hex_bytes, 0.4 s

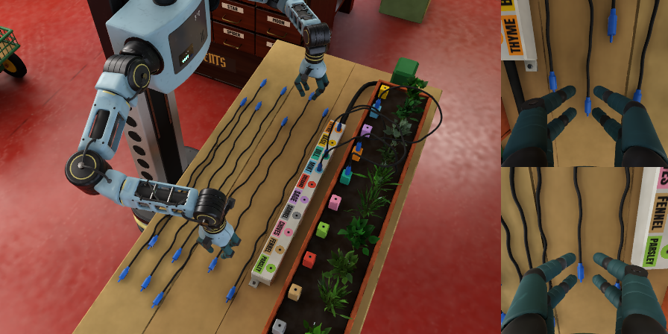R -84 1139 568, 5 100 4, 89 -2 -46, 23, tips 18 -19 131, 19 20 131, -19 20 131, -19 -19 131. L 203 1137 1151, 1 99 -10, -89 5 44, 24, tips 19 20 131, 19 -20 131, -19 -20 131, -19 19 131. Base. Camera 1202, 0 81 59, 100 0 0

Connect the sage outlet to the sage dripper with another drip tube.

7A67E285A8177C67FDCBE8008008008008008008008008008008008007B482E85F7B7797804CA4800800800800800800800800800800800800800800800
